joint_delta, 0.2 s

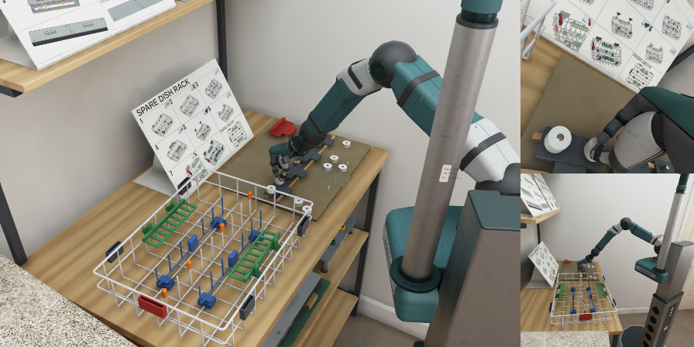R joints -41 58 88 -5 1, 540 441 53, 1 2 -100, 76 65 2, 0, tips 15 36 124, 16 55 125, 6 44 74. Torso joints 751. Base. Camera -762 406 998, 81 6 -58, 7 -100 0

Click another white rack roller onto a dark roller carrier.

R501496503507498500t500502500i499504501m500500500 B500500500
